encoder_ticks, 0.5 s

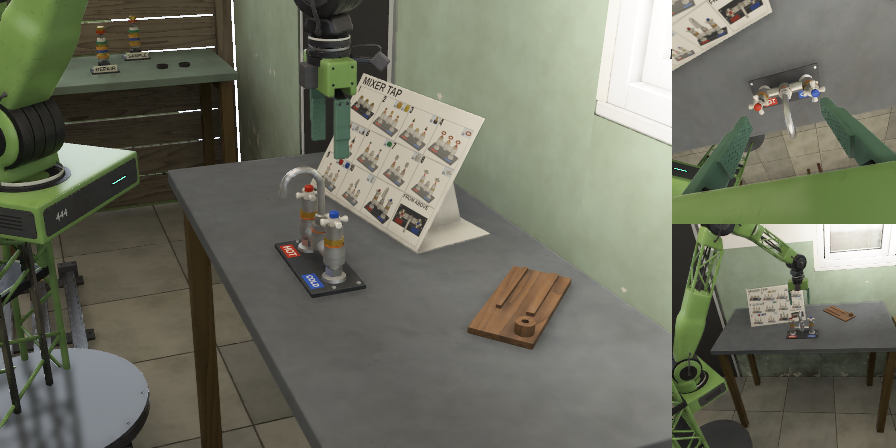R joints 10 26 107 0 47 -50, 762 -126 217, 0 0 -100, 64 -77 0, 92. Torso joints 563. Base. Camera 1164 -1295 616, -29 87 -40, 95 32 0
2163,2342,3262,2044,2587,1485,92,563,0,0,2048

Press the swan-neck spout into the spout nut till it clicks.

2153,2337,3232,2045,2622,1495,104,563,0,0,2048
